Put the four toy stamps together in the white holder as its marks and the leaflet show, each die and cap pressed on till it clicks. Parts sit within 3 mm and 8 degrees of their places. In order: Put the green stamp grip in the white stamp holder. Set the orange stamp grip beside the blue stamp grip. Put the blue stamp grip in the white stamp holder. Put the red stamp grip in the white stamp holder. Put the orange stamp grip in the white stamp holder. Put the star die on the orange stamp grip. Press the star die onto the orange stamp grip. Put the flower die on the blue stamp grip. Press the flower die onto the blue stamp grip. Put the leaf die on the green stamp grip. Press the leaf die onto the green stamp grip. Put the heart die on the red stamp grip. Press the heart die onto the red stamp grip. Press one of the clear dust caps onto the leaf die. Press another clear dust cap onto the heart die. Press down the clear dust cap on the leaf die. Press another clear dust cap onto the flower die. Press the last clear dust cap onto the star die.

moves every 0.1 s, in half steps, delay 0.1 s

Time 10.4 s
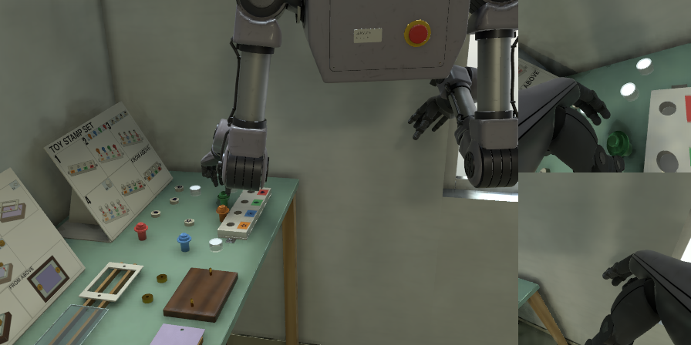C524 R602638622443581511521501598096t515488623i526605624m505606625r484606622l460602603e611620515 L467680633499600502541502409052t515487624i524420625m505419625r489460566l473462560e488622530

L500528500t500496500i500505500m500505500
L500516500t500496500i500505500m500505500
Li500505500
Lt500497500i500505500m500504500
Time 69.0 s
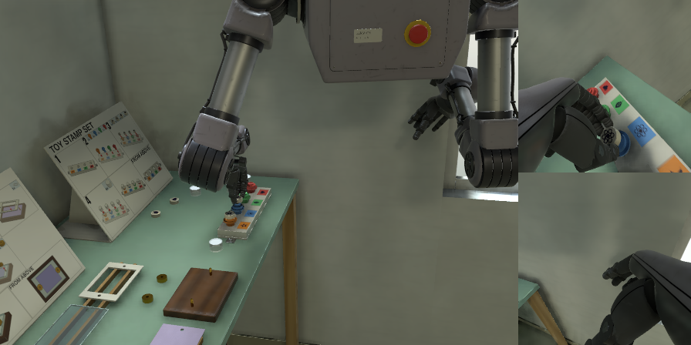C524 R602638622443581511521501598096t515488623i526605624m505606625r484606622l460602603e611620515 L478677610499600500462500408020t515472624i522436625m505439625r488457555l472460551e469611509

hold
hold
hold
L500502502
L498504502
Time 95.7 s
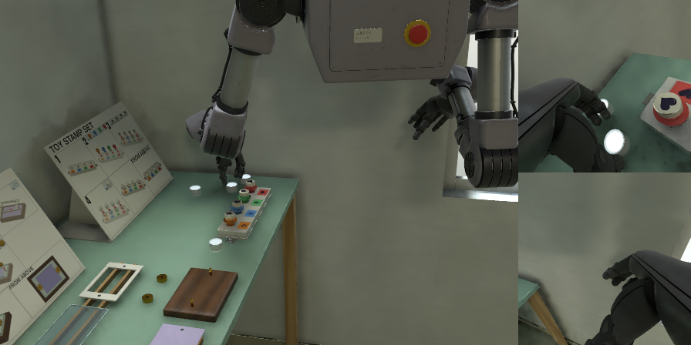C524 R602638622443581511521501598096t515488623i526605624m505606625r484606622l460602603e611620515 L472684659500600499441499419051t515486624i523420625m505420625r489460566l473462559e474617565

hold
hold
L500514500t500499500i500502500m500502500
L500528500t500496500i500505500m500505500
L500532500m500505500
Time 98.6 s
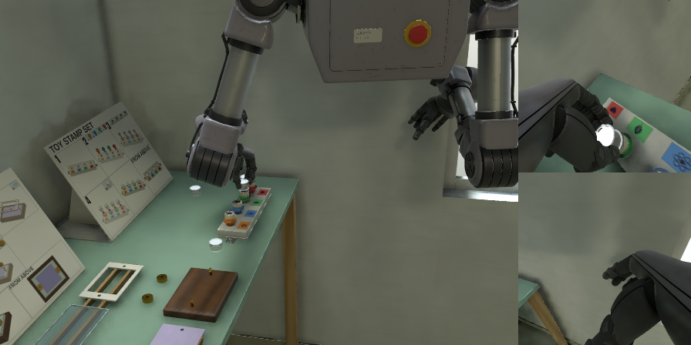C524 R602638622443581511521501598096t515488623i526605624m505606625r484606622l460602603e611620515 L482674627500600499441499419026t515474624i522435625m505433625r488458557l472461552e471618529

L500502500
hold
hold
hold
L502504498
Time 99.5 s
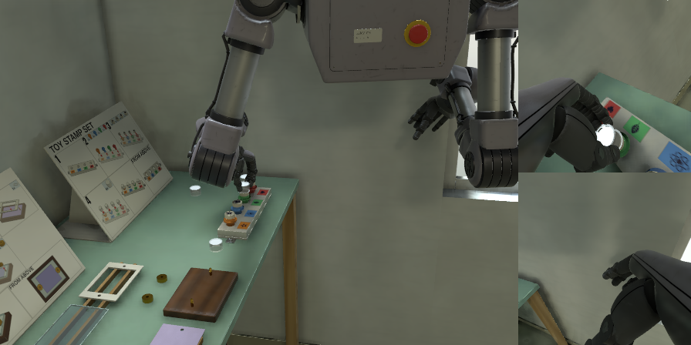C524 R602638622443581511521501598096t515488623i526605624m505606625r484606622l460602603e611620515 L483676626500600499441499419026t515474624i522435625m505433625r488457556l472460551e472618528

L500510500
L500512500
L500512500
L500512500
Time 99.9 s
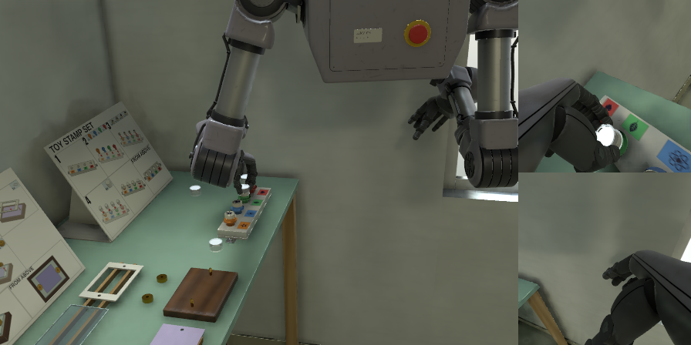C524 R602638622443581511521501598096t515488623i526605624m505606625r484606622l460602603e611620515 L483678626500600499441499419026t515474624i522435625m505433625r488457556l472460551e472618529

L500512500
L500512500
L500512500
L500512500
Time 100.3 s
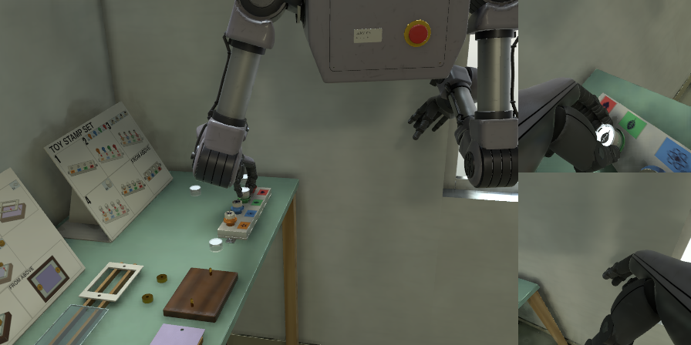C524 R602638622443581511521501598096t515488623i526605624m505606625r484606622l460602603e611620515 L483681626500600499441500419026t515474624i522435625m505433625r488457556l472460551e473619529

L500514498
L500514496
hold
hold
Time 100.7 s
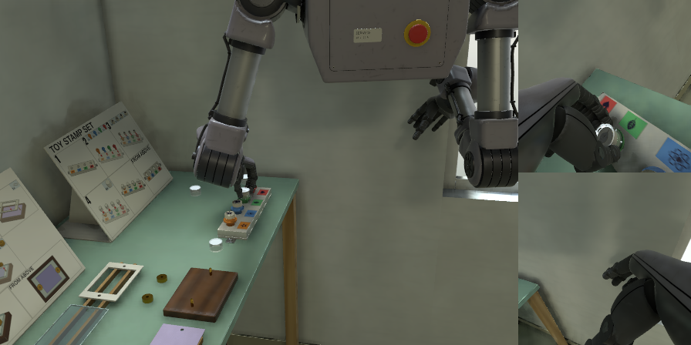C524 R602638622443581511521501598096t515488623i526605624m505606625r484606622l460602603e611620515 L483681627500600500441500419025t515474624i522435625m505433625r488457556l472460551e474619529

hold
L499510496500498500500t501482495i499509498m500509497
Lt499500500i500501500m500501500
Lt500501500i500499500m500499500
L500508496
L500500498t501500500i500499500m500499500
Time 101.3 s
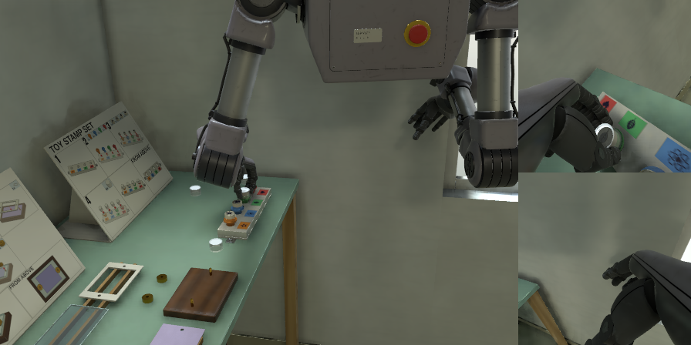C524 R602638622443581511521501598096t515488623i526605624m505606625r484606622l460602603e611620515 L483682626500600500442500419029t515477624i522434625m505432625r488457556l472460551e474619529

L498492500i500499500
L498482502t500504500i500495500m500496500
L493472507500498500500t500508500i501491500m500491500r500502505l500501504
L471470523500494500500t499509500i501489500m500489500r500501505
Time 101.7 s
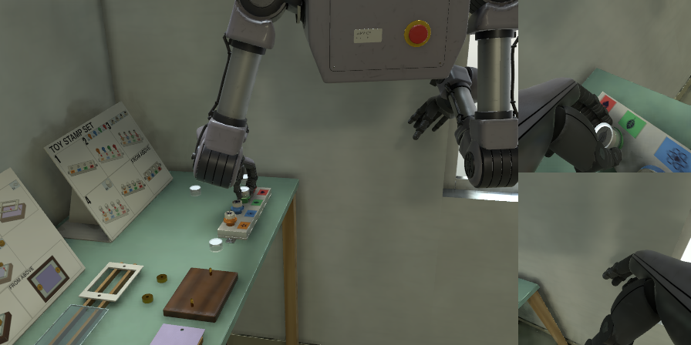C524 R602638622443581511521501598096t515488623i526605624m505606625r484606622l460602603e611620515 L483680626500600500442500419032t516478624i522431625m505430625r488457556l472460551e473619529

L446472542500490500500m500493500r500501505l500501505
L426482557500486500500t500502500r500501505l500501504
L420492562500482500500r500501505l500501504
L417498564500480500500
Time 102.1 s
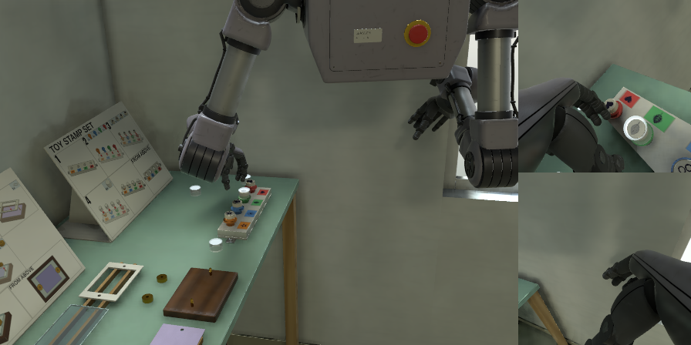C524 R602638622443581511521501598096t515488623i526605624m505606625r484606622l460602603e611620515 L473675634500600500447500415051t515486624i523421625m505420625r489459562l473461557e465616535

L417500564500478500500
L417500566500478502500
L420504562500478502500
L431518554502480502500
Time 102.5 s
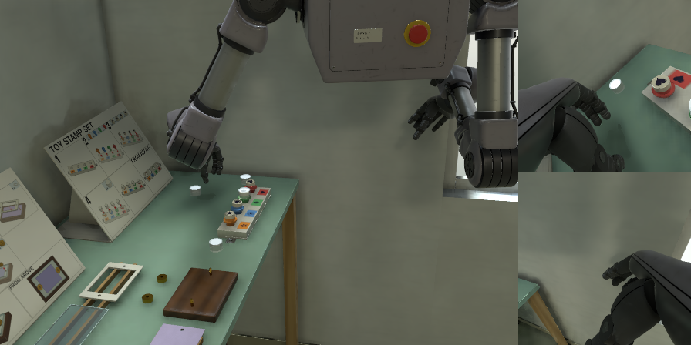C524 R602638622443581511521501598096t515488623i526605624m505606625r484606622l460602603e611620515 L456675647501600499461499408051t515486624i523420625m505420625r489460566l473462559e458613547

L444534543502484502500
L469542524500490502500
L489540511500494500500
L500528500
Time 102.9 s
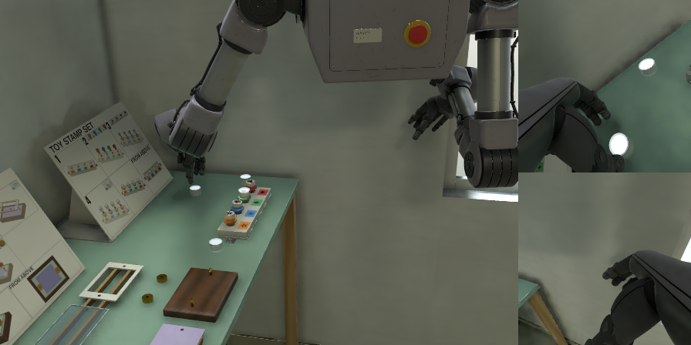C524 R602638622443581511521501598096t515488623i526605624m505606625r484606622l460602603e611620515 L444681656500600499471499404051t515486624i523420625m505420625r489460566l473462559e459612559

L502514498
L500504500
hold
hold
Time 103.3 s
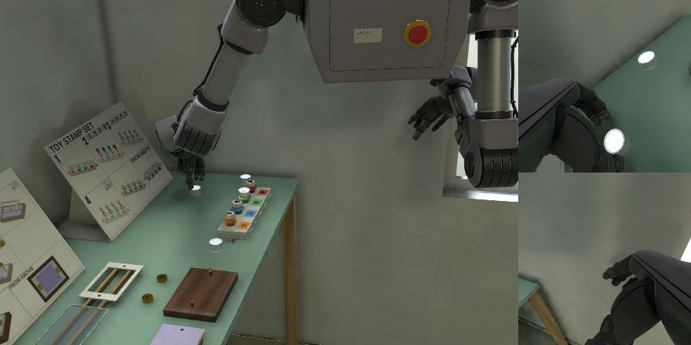C524 R602638622443581511521501598096t515488623i526605624m505606625r484606622l460602603e611620515 L444684656501600499473500404051t515486624i523420625m505420625r489460566l473462559e460612561

hold
L502516500t500496500i500503500m500503500
L502532500t500495500i500505500m500505500
L502534500t500495500m500505500
L500524500t500496500i500505500m500505500
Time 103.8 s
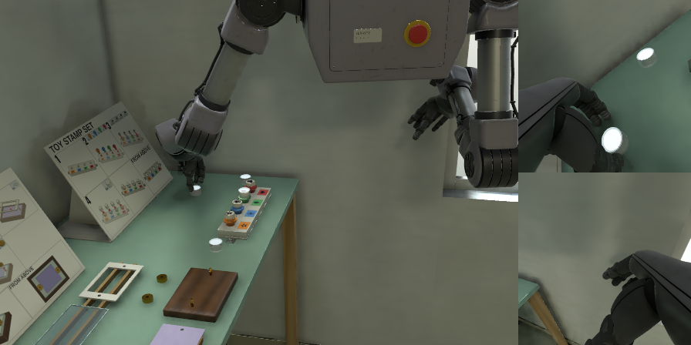C524 R602638622443581511521501598096t515488623i526605624m505606625r484606622l460602603e611620515 L444687656501600499472500404045t515483624i523423625m505423625r489460566l473462559e462613562

L498512500t500496500i500505500m500505500
Lt500496500i500505500m500505500
Lt500496500i500505500m500505500
Lt500496500i500505500m500505500
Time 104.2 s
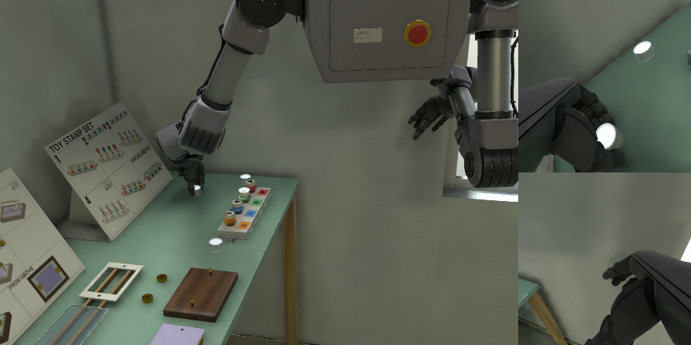C524 R602638622443581511521501598096t515488623i526605624m505606625r484606622l460602603e611620515 L444691656501600499472500404034t515478624i523429625m505429625r489460566l473462559e463613564

Lt500496500i500505500m500505500
L500496500t499500500i500501500m500501500
L500480500t501486497i500506499m500506498r500500499l500500499
L500458500t502472491i499512496m500512495r500500497l500500497
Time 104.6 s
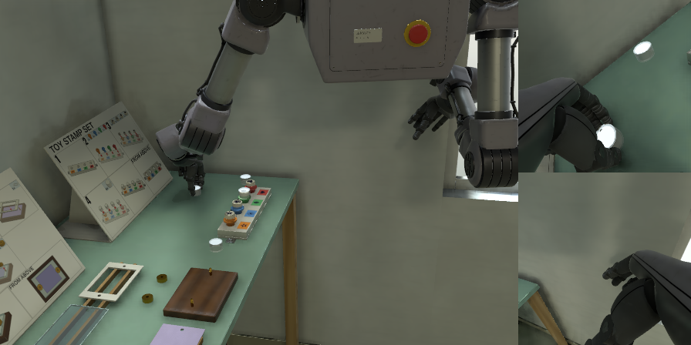C524 R602638622443581511521501598096t515488623i526605624m505606625r484606622l460602603e611620515 L444691656500600499472500404029t515477625i522433626m505433626r489460566l473462559e463613564

L504430499t504463485i499517494m500517492
L515418496t504465486i499518494r500500497l500500498
L544434487t504465486i498519494m500519492r500500497l500500498
L575464477500500500500l500500498
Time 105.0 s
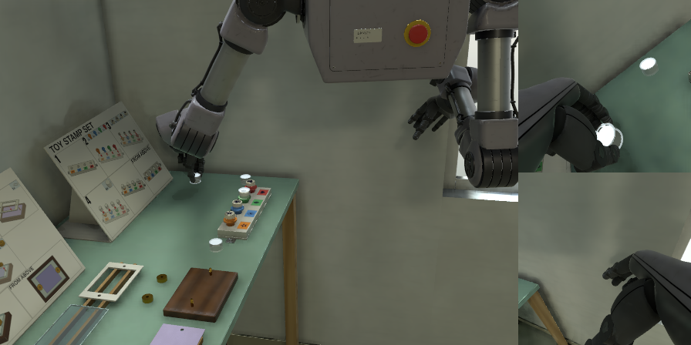C524 R602638622443581511521501598096t515488623i526605624m505606625r484606622l460602603e612620515 L445678656500600500473500404026t515474624i522433625m505433625r489460563l473462556e459612557

L598490470r500500497l500500498
L603498469
L600500470r500499497l500499498
L598500472
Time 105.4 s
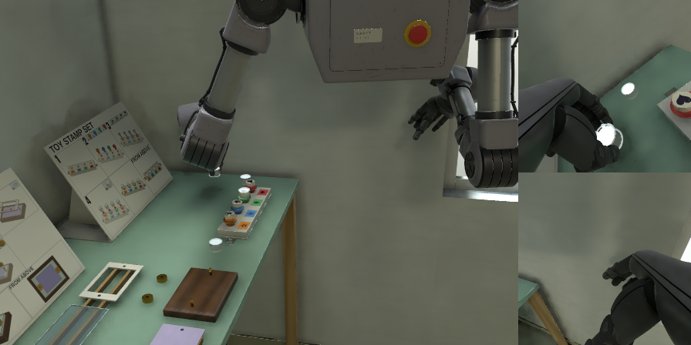C524 R602638622443581511521501598096t515488623i526605624m505606625r484606622l460602603e611620515 L463673650500600500473500404026t515474624i522434625m505433625r489460559l473462554e467617548

L592500473
L580502476r500499499l500499498
L561504481
L542508487
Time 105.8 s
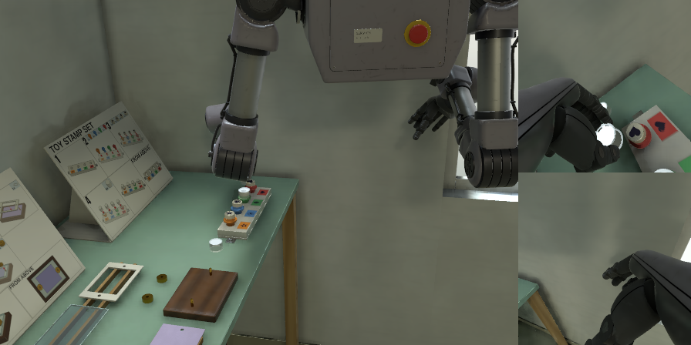C524 R602638622443581511521501598096t515488623i526605624m505606625r484606622l460602603e611620515 L481673645500600500473500404026t515474624i522434625m505433625r488458557l472461552e483623542

L521508495
L506508499
hold
hold
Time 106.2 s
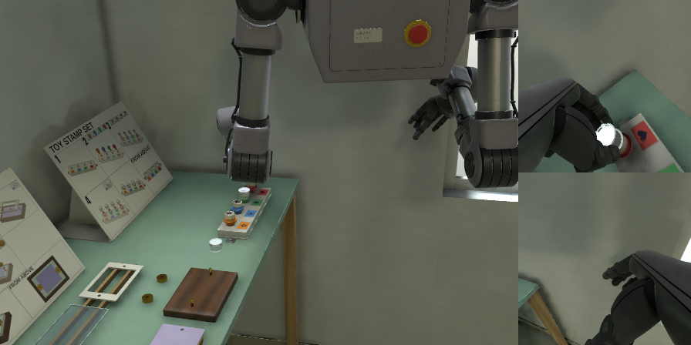C524 R602638622443581511521501598096t515488623i526605624m505606625r484606622l460602603e611620515 L487674643500600500473500404026t515474624i522434625m505433625r488458556l472460551e490624541

L500500500
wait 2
L500504498
L502506496
L502508496t505465485r500499499
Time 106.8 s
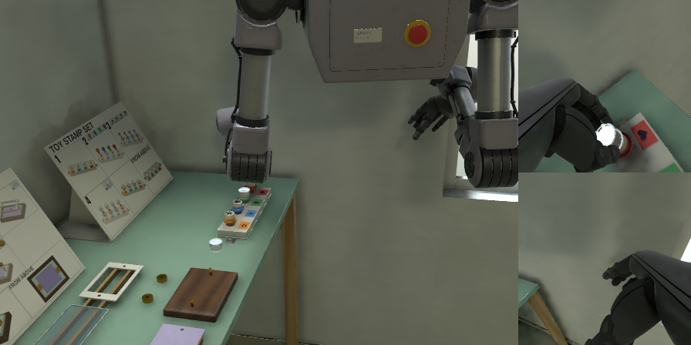C524 R602638622443581511521501598096t515488623i526605624m505606625r484606622l460602603e611620515 L487675643500600500473500404026t515474624i522434625m505433625r488458556l472460551e489624541

L500508500
L500510500
L500510500
L500512500
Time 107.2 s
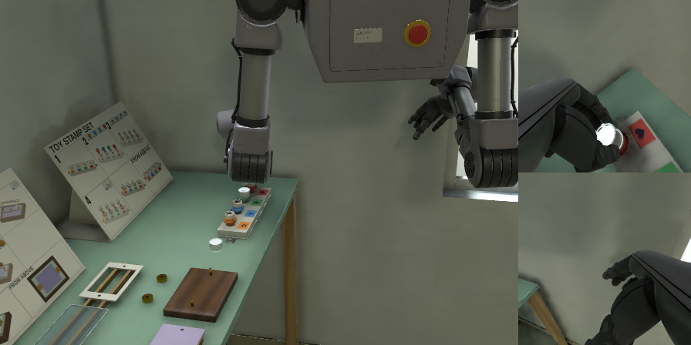C524 R602638622443581511521501598096t515488623i526605624m505606625r484606622l460602603e611620515 L487677643500600500473500404026t515474624i522433626m505433625r488457556l472460551e490624541

L500512500
L500512500
L500512500
L500512500
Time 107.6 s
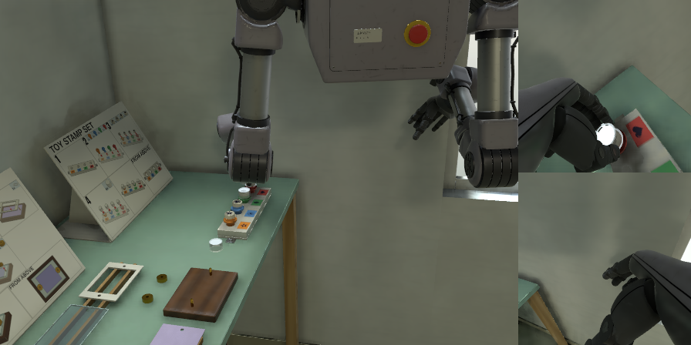C524 R602638622443581511521501598096t515488623i526605624m505606625r484606622l460602603e611620515 L487679643500600500473500404026t515474624i522433626m505433625r488457556l472460551e490624541

L500512500
L500512500
L500514498
L500514498
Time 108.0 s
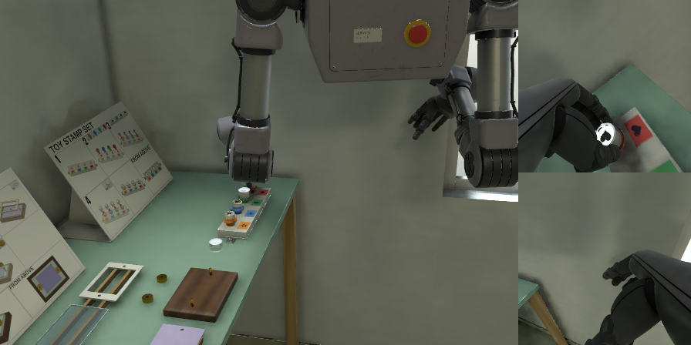C524 R602638622443581511521501598096t515488623i526605624m505606625r484606622l460602603e611620515 L487681643500600500473500404025t515474624i522433625m505433625r488457556l472460551e490624541

hold
hold
L500506496
L500502496498502500500
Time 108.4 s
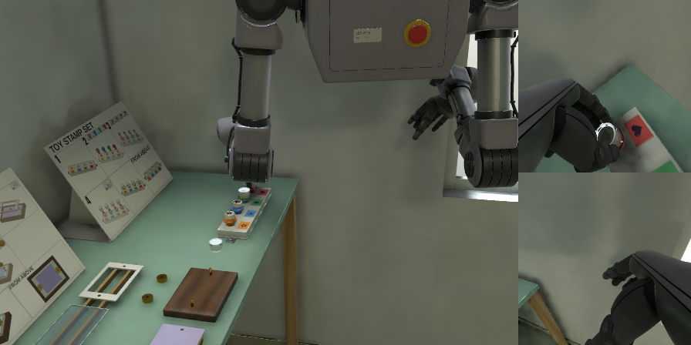C524 R602638622443581511521501598096t515488623i526605624m505606625r484606622l460602603e611620515 L487681644500600500473500404025t515474624i522434625m505433625r488457556l472460551e490624542

L500502496500514500500
L500504496500528500500
L498504498500534500500t505465486i498520493
L498504498498536500500
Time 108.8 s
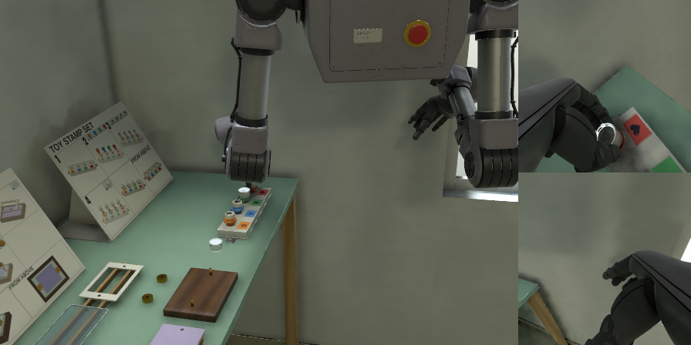C524 R602638622443581511521501598096t515488623i526605624m505606625r484606622l460602603e611620515 L487681643500600500464500407025t516474624i522433625m505433625r488457556l472460551e488623542

L500504498498536500500
L500504496498536500500
L500504496500536500500
L500504496500538500500
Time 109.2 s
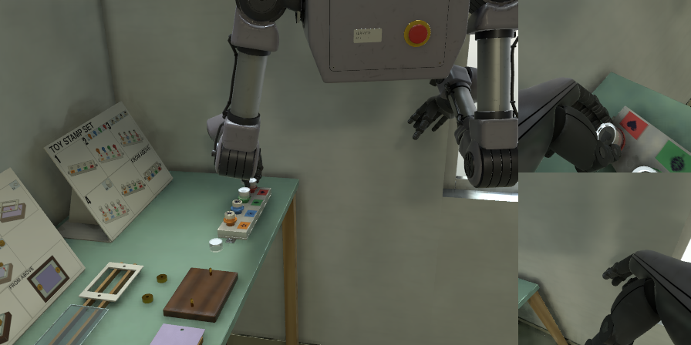C524 R602638622443581511521501598096t515488623i526605624m505606625r484606622l460602603e611620515 L487681643500600500442500418025t517474624i522433625m505434625r488457556l472460551e483622546

L500504496498538500500
L500504498498536500500t502465486
L498504498498536498500
L499504496498536498500
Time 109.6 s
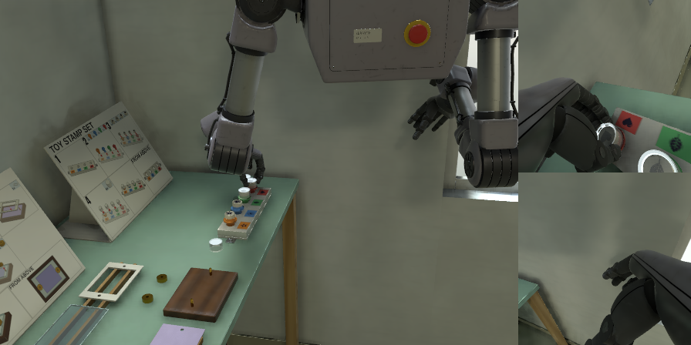C524 R602638622443581511521501598096t515488623i526605624m505606625r484606622l460602603e611620515 L487681643500600500423500436025t517474624i522434625m505434625r488457556l472460551e479621551

L500504496500536500500
L500504496500536500500
L500504498498536500500
L500504498498536500500
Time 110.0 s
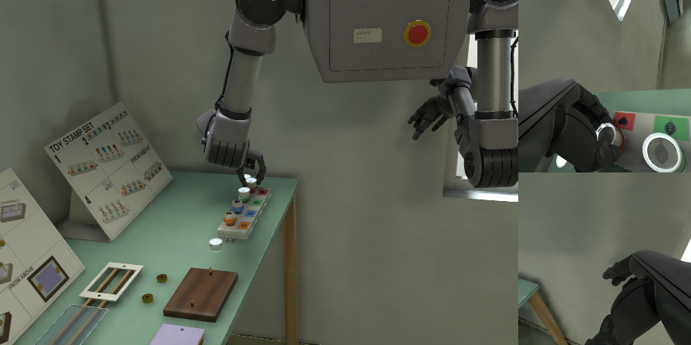C524 R602638622443581511521501598096t515488623i526605624m505606625r484606622l460602603e611620515 L487681643500600500410500457025t516474624i522434625m505434625r488457556l472460551e477620557

L500504498498536500500
L500504496500536500500
L500504496500536500500
L500504496498534500500
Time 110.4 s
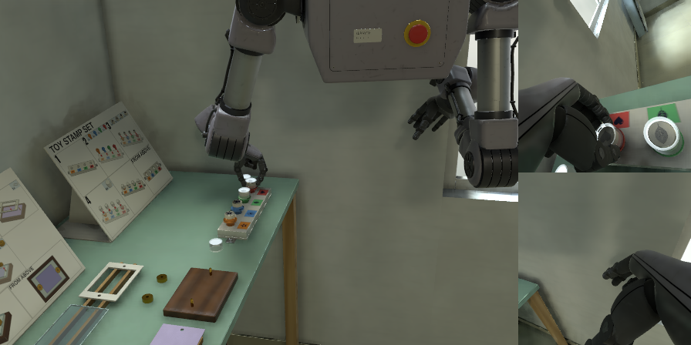C524 R602638622443581511521501598096t515488623i526605624m505606625r484606622l460602603e611620515 L487681643500600500402500481025t515474624i522434625m505434625r488457556l472460551e477618564

L500508498498522500500
L500510498
L500510496
hold
